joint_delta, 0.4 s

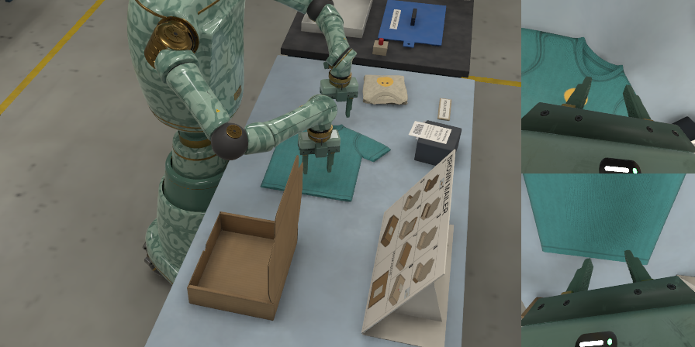R joints 67 38 -78 100 -146 105 -89, 457 -179 79, -1 0 -100, 90 43 -1, 58. L joints 64 28 -78 98 98 -110 38, 443 108 68, -1 0 -100, 90 43 -1, 58. Torso joints 357. Base. Camera 807 -1626 1366, -25 71 -66, 94 33 -1

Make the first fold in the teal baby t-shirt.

R471468525403489470576491 L482471516418464529301491 B500500500
